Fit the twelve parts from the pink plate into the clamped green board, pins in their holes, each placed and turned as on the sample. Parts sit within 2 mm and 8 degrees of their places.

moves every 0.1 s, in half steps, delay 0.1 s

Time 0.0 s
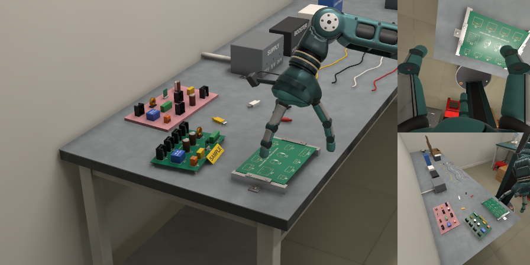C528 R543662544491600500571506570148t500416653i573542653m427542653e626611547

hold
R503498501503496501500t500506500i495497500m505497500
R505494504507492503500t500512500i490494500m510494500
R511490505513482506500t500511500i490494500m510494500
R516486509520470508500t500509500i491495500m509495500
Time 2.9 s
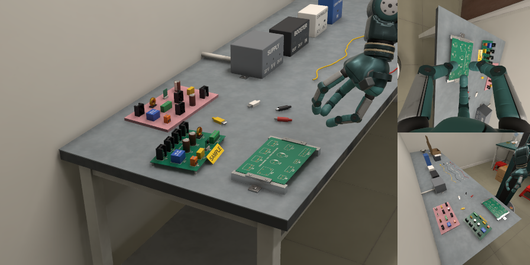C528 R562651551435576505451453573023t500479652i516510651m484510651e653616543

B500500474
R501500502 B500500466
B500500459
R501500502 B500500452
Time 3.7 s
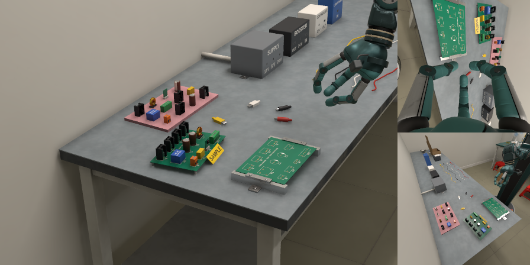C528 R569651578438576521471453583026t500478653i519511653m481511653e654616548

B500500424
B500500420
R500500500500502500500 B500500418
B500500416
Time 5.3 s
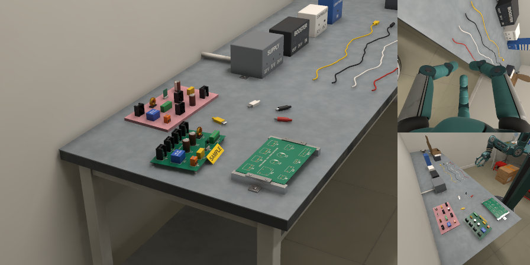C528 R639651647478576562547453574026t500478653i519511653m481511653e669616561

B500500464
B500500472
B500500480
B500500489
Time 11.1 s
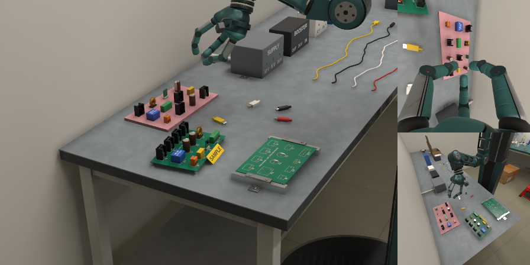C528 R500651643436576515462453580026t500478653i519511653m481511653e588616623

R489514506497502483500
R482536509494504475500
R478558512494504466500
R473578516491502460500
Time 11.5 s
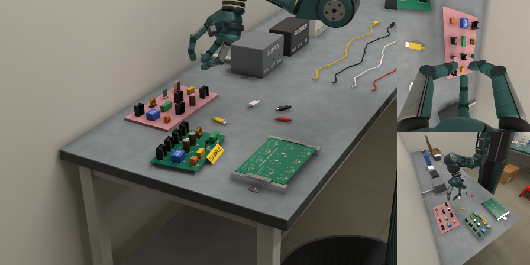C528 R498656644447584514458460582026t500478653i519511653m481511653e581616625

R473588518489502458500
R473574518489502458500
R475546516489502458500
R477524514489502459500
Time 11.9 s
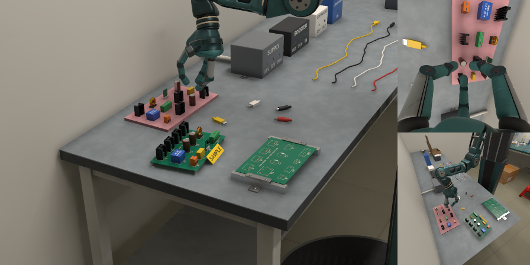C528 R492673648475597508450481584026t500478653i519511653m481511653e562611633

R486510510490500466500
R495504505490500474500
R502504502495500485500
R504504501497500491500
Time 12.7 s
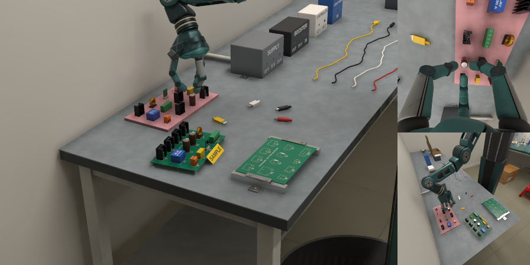C528 R491676650500600500448500585026t500478653i519511653m481511653e540597642

hold
hold
R500506500500502500500
R500512502
R498522502
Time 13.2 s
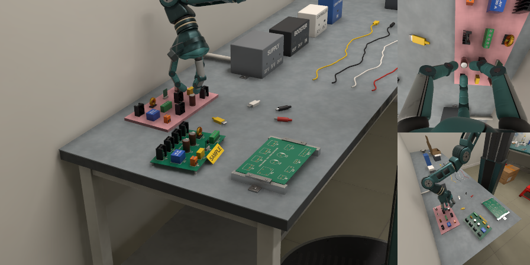C528 R491676650500600500448500586026t500478653i519511653m481511653e539597642

R500528500
R500526500
R500520500
hold
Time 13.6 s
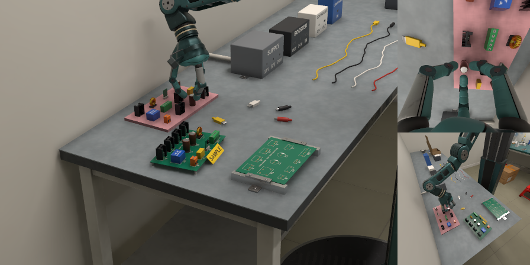C528 R491681650500600500449500586026t500478653i519511653m481511653e536594643

hold
hold
Rt500506500i496498500m504498500
hold
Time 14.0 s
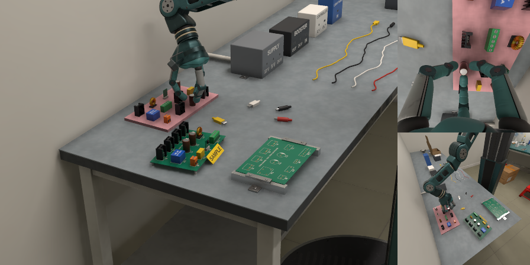C528 R491682650500600500449500586026t500478653i519511653m481511653e535592644

Rt500506500
Ri496498500m504498500
Rt500502500i496498500m504498500
Rt500502500i496498500m504498500
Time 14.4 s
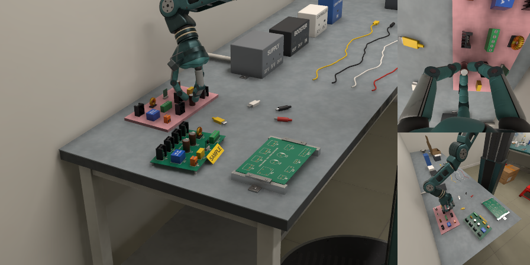C528 R490682650500600500449500586016t500485653i515508653m485508653e535592644

Rt500503499i496498500m504497500
Rt500504498i495497499m505497499
R500502500t500505497i494497498m506496498
Rt500506496i492496496m508495496
Ri492495496
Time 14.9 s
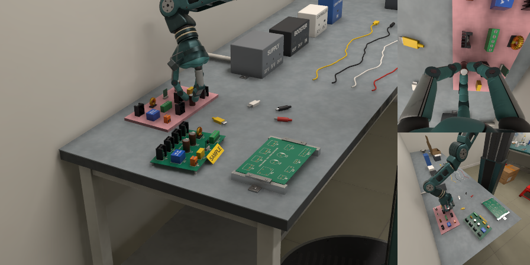C528 R490682650500600500449500586014t500485653i514508654m487508654e535592644

Rt500506497
R500500500
R500494500
R500484498
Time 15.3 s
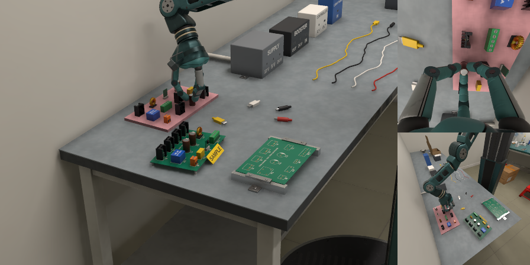C528 R490682650500600500449500586013t500485652i513508654m487508654e535592644

R498466498
R493448493500500502500
R471444471501500508500
R449450442504500515500
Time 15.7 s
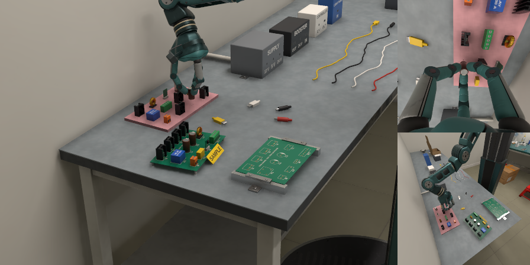C528 R490676649499600500449500586013t500486652i513508654m487508654e539597642

R460466416504500525500
R487482400500500533500
R519492392498500536500
R540494385493498539500
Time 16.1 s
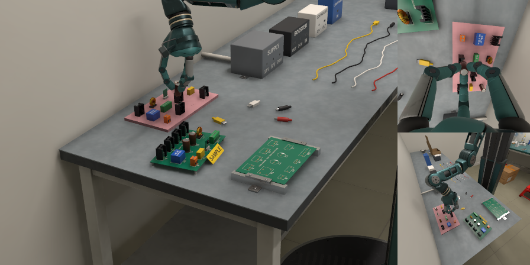C528 R482668633483599502450490586013t500486652i513508654m487508654e547604632

R559496382487498538500
R569498384484496534500
R574500389482496521500
R578502392481496507500
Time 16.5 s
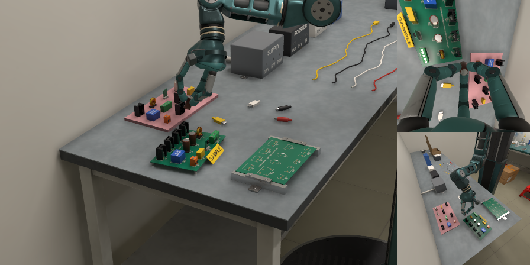C528 R492667609458591495452483586013t500486652i513508654m487508654e574615623

R579500394484496489500
R581498396490494474500
R582498401500496464500
R588502404510496455500
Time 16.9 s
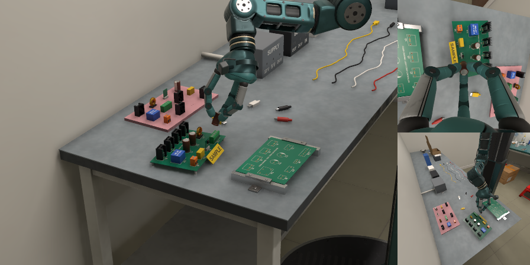C528 R510667586463592484449494586013t500486652i513508654m487508654e587616621

R586506415516498454500
R581510433519498461500
R571514453517498472500
R555518473511500484500
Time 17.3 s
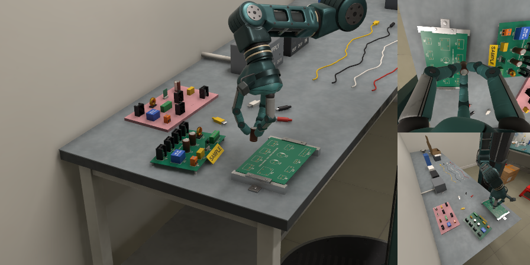C528 R529668568492600494448501585013t500486652i513508654m487508654e582616617

R535520488505500493500
R517520497
R502514500
R498508500
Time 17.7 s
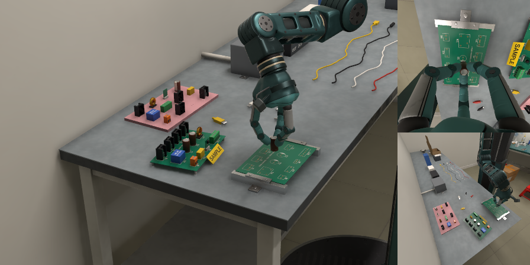C528 R537672564499600500447500585013t500486652i513508654m487508654e583616617

R498504500
hold
hold
hold
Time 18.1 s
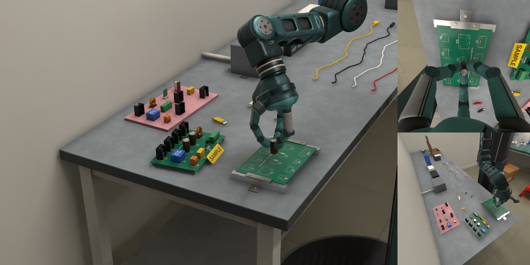C528 R537674564499600500447500585013t500486652i513508654m487508654e583616617

R503506496508500501500
R503512492513500504500
R501516492510498504500
R500516498
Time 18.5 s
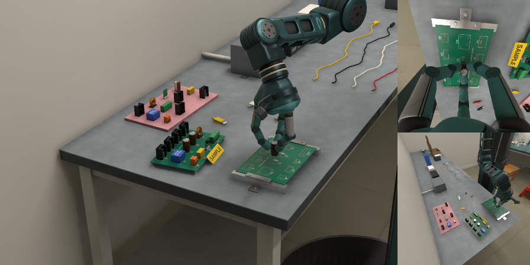C528 R538675564498600506447494585013t500486652i513508654m487508654e582616616

R500510500
R500506502
R500502500
hold
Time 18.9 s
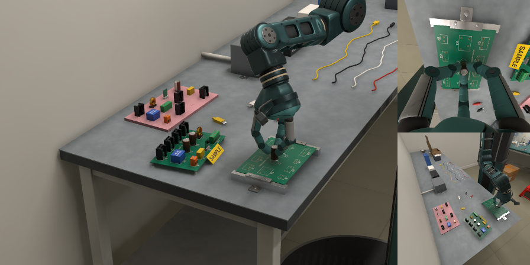C528 R538677564497600506447494584013t500486652i513508654m487508654e582616615

hold
hold
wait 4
R500502502
R500504502
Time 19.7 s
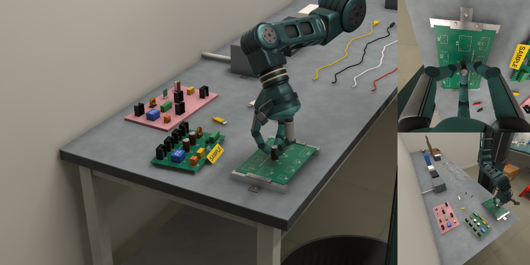C528 R538677563497600506447494584013t500486652i513508654m487508654e582616615

R500506500
R500506500
R500506500
hold
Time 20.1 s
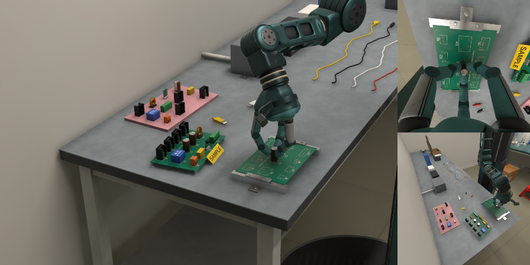C528 R538678564497600506447494584013t500486652i513508654m487508654e582616615

R500504500
R500506500
hold
R500502500
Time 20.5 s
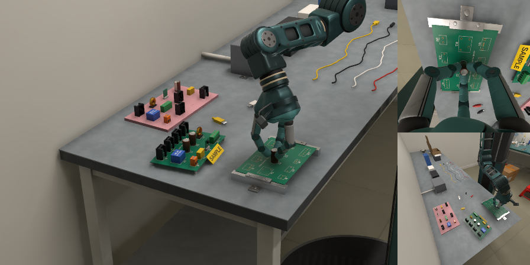C528 R538680564498600506447494584013t500486652i513508654m487508654e582616615

hold
hold
Rt500495500i504502500m498501500
Rt500495499m496502500
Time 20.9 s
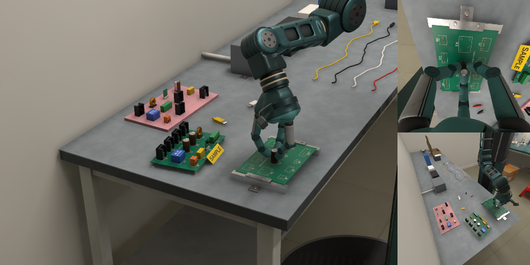C528 R538680564497600506447494584013t500485652i513508654m487508654e582616615

Rm496502500
Rt500497500i503502500
Rt500499501i502501499m499501499
hold
hold
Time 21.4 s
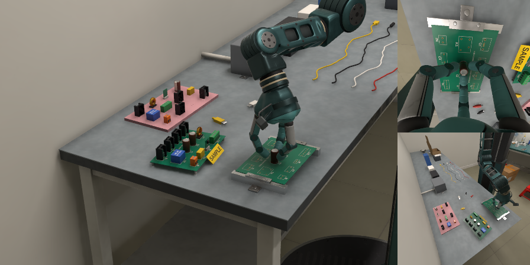C528 R538680564497600506447494584023t500480652i518510653m483510653e582616615

R500500500
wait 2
R500490500t500498500m498501499
R500478500
R495458503500496502500i501500500m498501500
R487444514497488504500
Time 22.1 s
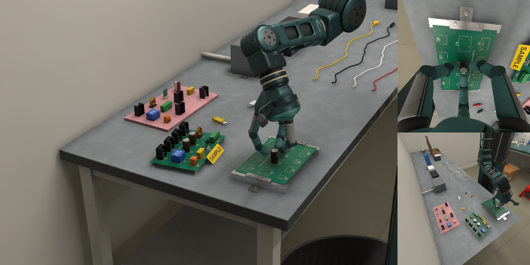C528 R538678564497600506447494584025t500479652i518510653m482510652e582616615

R465450537492466513500
R445464559485444526500
R432480575487432538500
R431490583493430550500
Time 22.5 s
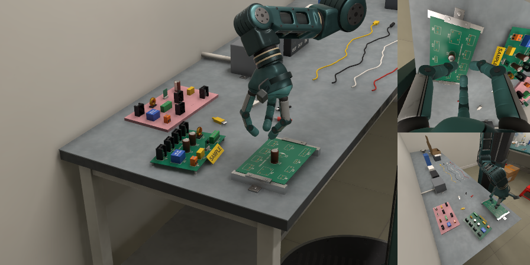C528 R530668570487599498429492570027t500478652i519511653m481511653e582616617

R432498588505432556500
R434500590516434558500
R433502594533436556500
R432504600546438551500
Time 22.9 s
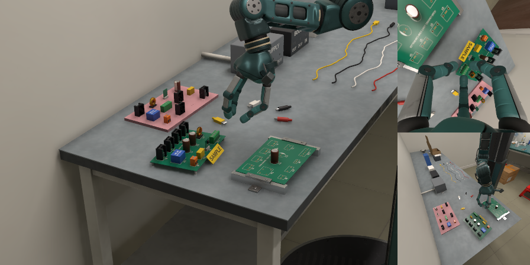C528 R515666588455588484413461529027t500478652i519511653m481511653e588616621

R433502604558442539500
R434502610567444524500
R436500613570444506500
R437500615568444492500
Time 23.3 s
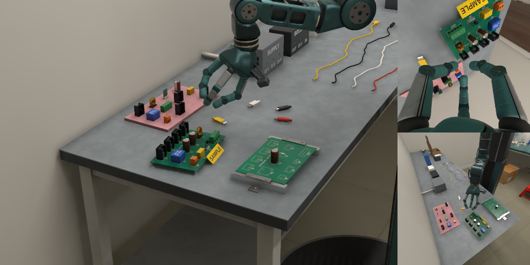C528 R501666610438578491427438472027t500478652i519511653m481511653e588616621

R441498616563444476500
R447498619555442463500
R451498619544440455500
R455502620533436449500
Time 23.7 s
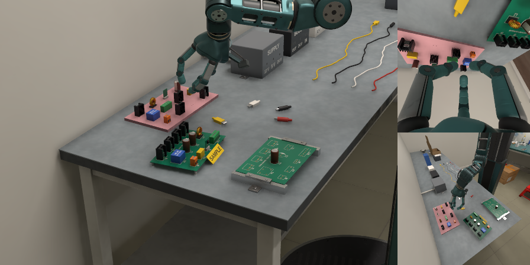C528 R489666635452588502443471423027t500478652i519511653m481511653e573615621

R458506623523432447500
R464510624513432449500
R474518613505438458500
R481526596501446472500
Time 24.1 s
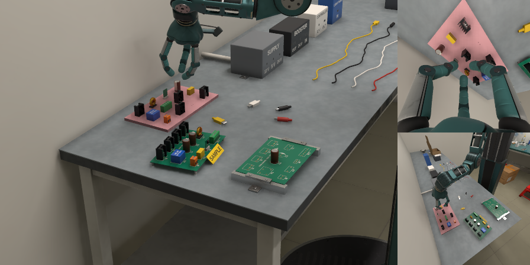C528 R482668660485599502481500402027t500478652i519511653m481511653e552607629

R489536563499462484500
R494538535499478494500
R498532514
R497522504
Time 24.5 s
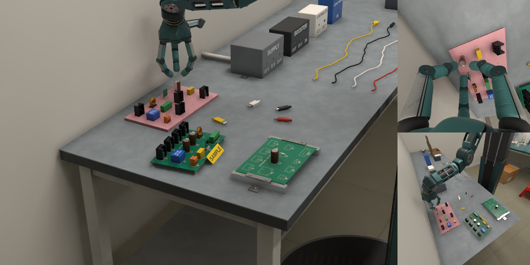C528 R480675675500600499510499400027t500478652i519511653m481511653e542600637

R498512500
R498506500
hold
hold
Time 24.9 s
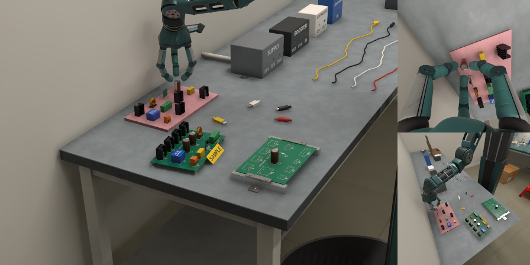C528 R480678675500600500511500401027t500478652i519511653m481511653e541599638

hold
R500504498
R500508498
R498514498
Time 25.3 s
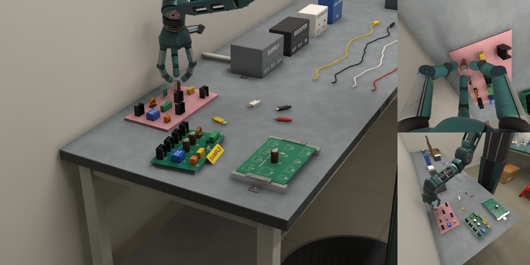C528 R480679675500600500511500401027t500478652i519511653m481511653e541599638

R498520500
R500520500
R502514500
hold
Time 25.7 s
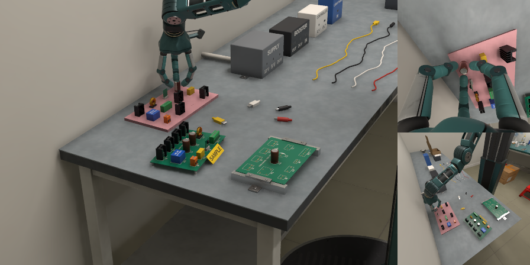C528 R480682675500600500511500401027t500478652i519511653m481511653e539597639

hold
hold
Rt500505501i496498500m504498500
hold
Rt500506500
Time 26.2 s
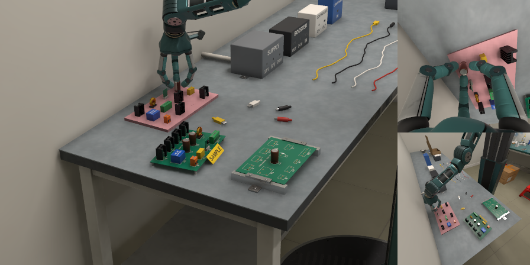C528 R480683675500600500511500401023t500480653i517510653m482510653e539597639

Rt500504499i496498500m504498500
Ri496498500m504498501
Ri495497500m504498500
Rt500503500i495497499m504497500
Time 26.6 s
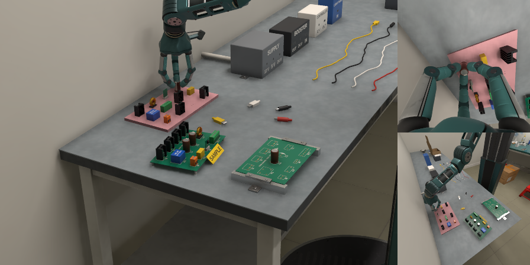C528 R480683675500600500511500401016t500485653i514508654m486508654e539597639

Rt500504500i494497498m506497498
Rt500505500i493496497m507496498
Rt500506498i492495496m508495496
Rt500506497
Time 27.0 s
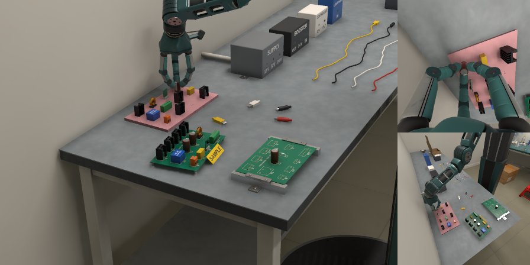C528 R480682675500600500511500401014t500485654i513508654m486508654e539597639

Rt500506495
hold
R500492500
R500480500
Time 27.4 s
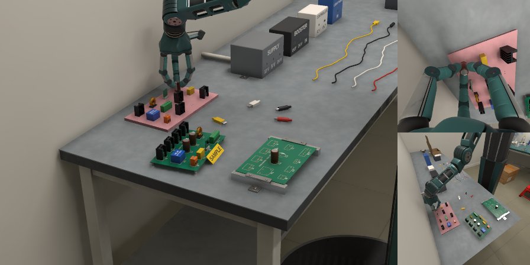C528 R480682675500600500511500401013t500486652i513508654m487508654e539597639

R499456496502504500500
R503440484502510502500
R513440447502534513500
R524452411504558525500
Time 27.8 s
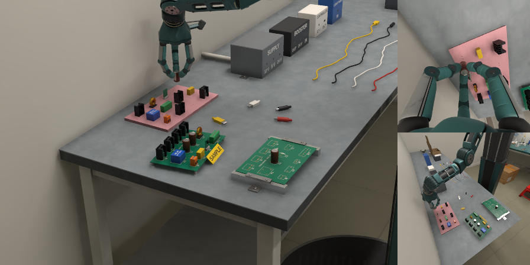C528 R480673673498600501505501400013t500486652i513508654m487508654e543601636

R532468388500574536500
R537482379494580546500
R545494380483582550500
R549500385471580552500
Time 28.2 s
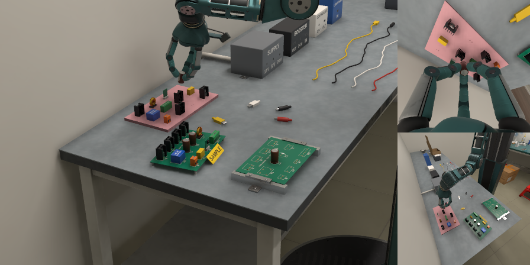C528 R486666649471595507454492412013t500486652i513508654m487508654e558610625

R552502387457576547500
R558502388446572539500
R562502391436570527500
R564502391429568514500
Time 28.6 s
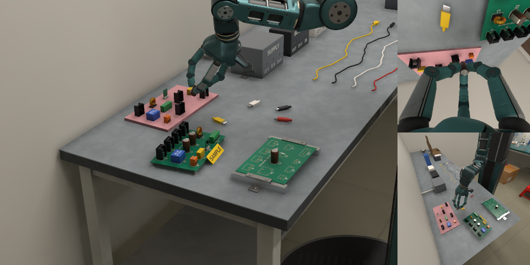C528 R497666625444583502425451456013t500486652i513508654m487508654e579616621

R568502392425570497500
R571502397428570481500
R572502403435570464500
R571500409443570454500
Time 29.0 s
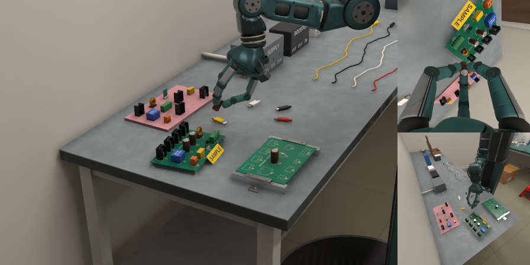C528 R511666603446583490417449524013t500486652i513508654m487508654e592617622

R570500411457574446500
R569502417472576440500
R571504421486580441500
R572506425497582447500
